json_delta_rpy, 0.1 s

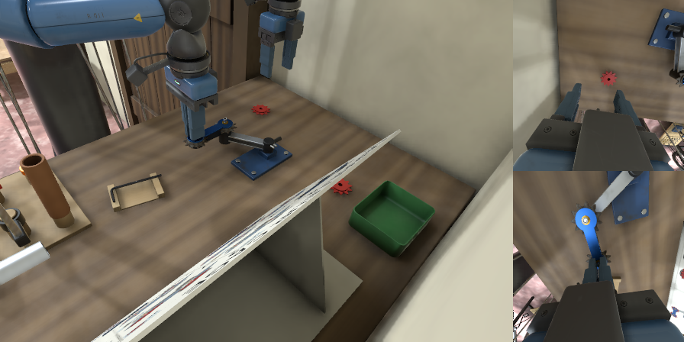R 368 96 901, 0 0 -100, 100 -5 0, 7. L 320 370 936, 0 0 -100, 0 -100 0, 62. Base. Camera 808 -184 1276, -51 53 -68, 68 73 6

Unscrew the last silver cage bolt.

{"right": {"rotation": {"roll": 0.0, "pitch": -0.2, "yaw": 12.9}, "grip": 0.00}}
